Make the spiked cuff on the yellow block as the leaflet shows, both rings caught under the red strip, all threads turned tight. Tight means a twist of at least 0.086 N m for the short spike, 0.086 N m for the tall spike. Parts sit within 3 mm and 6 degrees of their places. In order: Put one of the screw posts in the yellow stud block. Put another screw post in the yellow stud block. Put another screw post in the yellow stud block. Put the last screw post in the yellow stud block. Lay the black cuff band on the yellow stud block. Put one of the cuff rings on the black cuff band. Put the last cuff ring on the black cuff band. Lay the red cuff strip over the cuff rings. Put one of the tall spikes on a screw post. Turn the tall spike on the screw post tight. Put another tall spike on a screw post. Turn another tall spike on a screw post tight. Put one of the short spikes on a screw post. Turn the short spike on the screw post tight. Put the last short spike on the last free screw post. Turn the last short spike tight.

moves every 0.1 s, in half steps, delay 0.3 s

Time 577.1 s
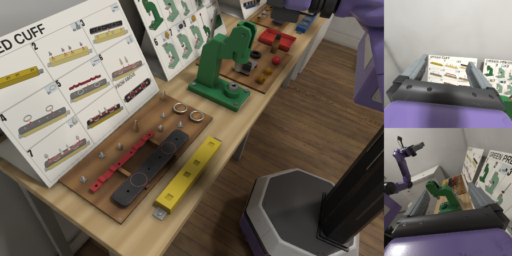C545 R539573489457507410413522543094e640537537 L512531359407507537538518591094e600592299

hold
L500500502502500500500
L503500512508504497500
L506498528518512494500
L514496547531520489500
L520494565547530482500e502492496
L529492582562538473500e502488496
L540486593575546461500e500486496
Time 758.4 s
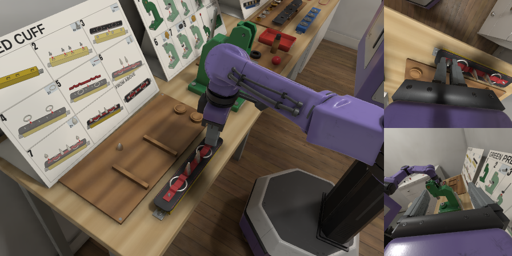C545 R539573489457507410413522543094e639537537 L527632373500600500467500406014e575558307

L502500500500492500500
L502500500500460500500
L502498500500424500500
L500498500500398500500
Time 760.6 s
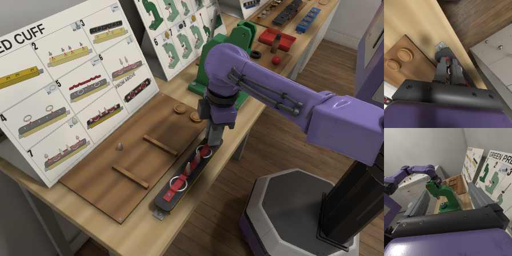C545 R539573489457507410413522543094e639537537 L527632373500600499515499401014e575559307

hold
hold
hold
L500500500500500500510
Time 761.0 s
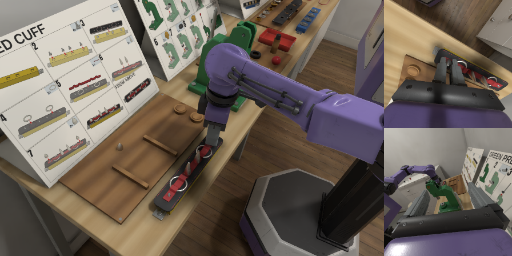C545 R539573489457507410413522543094e639537537 L527632373500600499476499403014e575558307

L500500500500500500508
hold
hold
L500500500500474500500
L500500500500430500500
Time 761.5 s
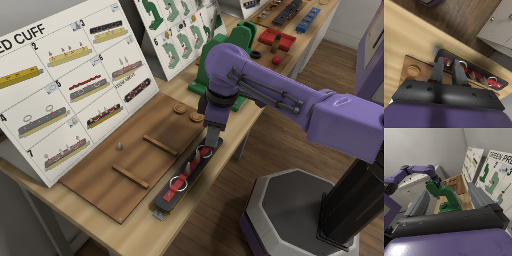C545 R539573489457507410413522543094e639537537 L527632373500600499476499403024e575558307

L500500500500388500500
L502500500500366500500
L502500500500360500500
L500498500500360502500
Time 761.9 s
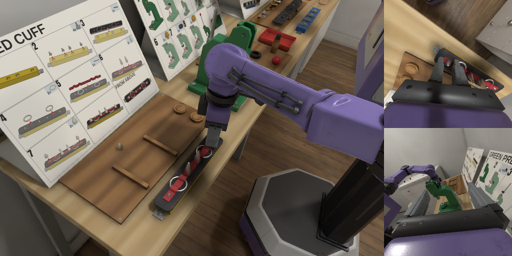C545 R539573489457507410413522543094e639537537 L527632373500600499491499400022e575558307

L500500500500360502500
L500500500500360500500
L500500500500360500500
L500500500500360500500
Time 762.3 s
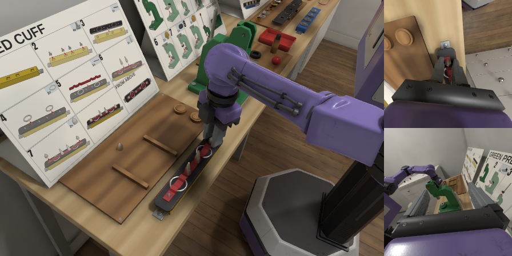C545 R539573489457507410413522543094e639537537 L527632373500600499568499426022e575559307

L500500500500360502500
L500500500500360502500
L502500500500360500500
L500500500500360500500
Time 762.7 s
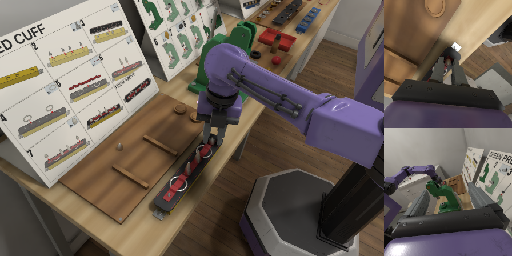C545 R539573489457507410413522543094e639537537 L527632373501600500600499492022e575560307

L500500502500360500500
L500502500500358500500
L500502500500358500500
L500502500500360500500
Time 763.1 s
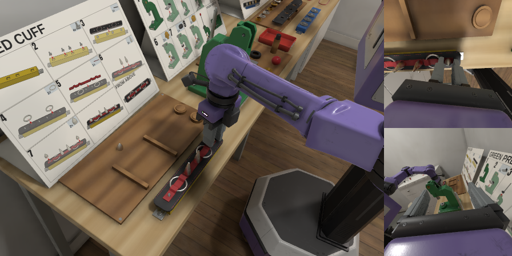C545 R539573489457507410413522543094e639537537 L527632373500600500563500577022e576561306

L500502500500386500500
L500502500500432500500
L500500500500472500500
hold
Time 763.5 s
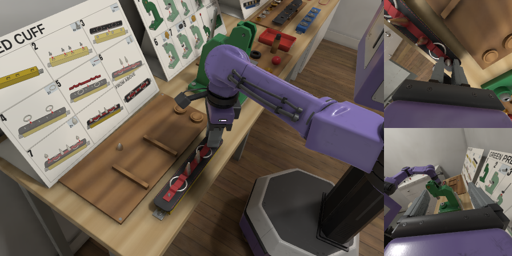C545 R539573489457507410413522543094e639537537 L527633373500600500482500598022e576562306

hold
hold
L500500500500500500478
hold
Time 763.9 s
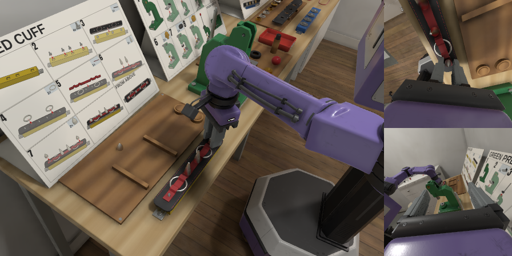C545 R539573489457507410413522543094e639537537 L527633373500600501454500589022e576562306

hold
hold
hold
hold
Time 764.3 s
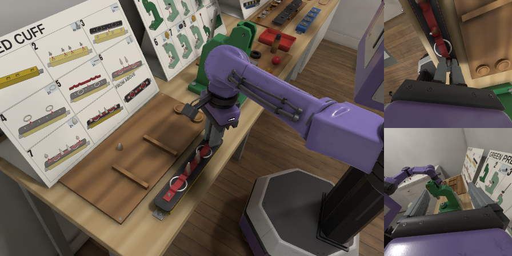C545 R539573489457507410413522543094e639537537 L527633373500600500453500589014e576562306

L500500500500546500500
L500500500500590500500
L500500500500622500500
L502500500500628500500
L502500500500630500500
L502500500500632500500
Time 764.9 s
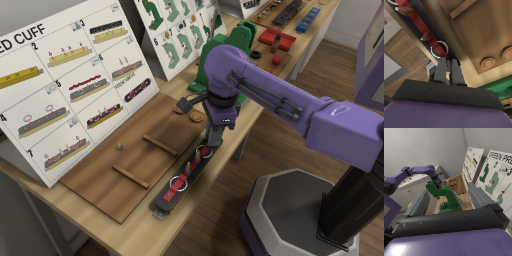C545 R539573489457507410413522543094e639537537 L527633373500600500475500597014e576561306

L502500500500632500500
L500500500502628500500
L500500500502610500500
L500500500500588500500
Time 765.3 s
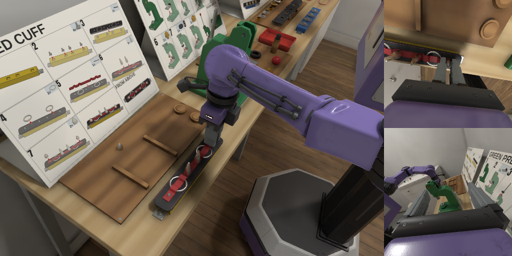C545 R539573489457507410413522543094e639537537 L527633373500600500560500580014e575561306

L500500500500564500500
L500500500500546500500
L500500500500526500500
L500500500500512500500
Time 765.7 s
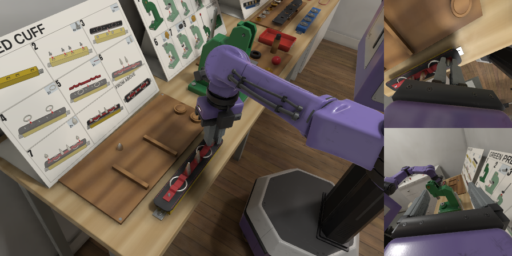C545 R539573489457507410413522543094e639537537 L527633373500600500596500529014e576560306

hold
hold
hold
L500500500500518500500
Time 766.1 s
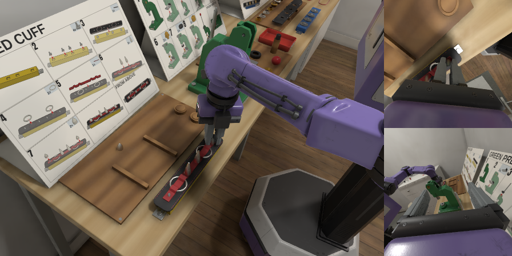C545 R539573489457507410413522543094e639537537 L527633373500600500599500514014e575560306

L500500500500536500500
L500500500500548500500
L500500500500548500500e500504500
L500500500500534500500
hold
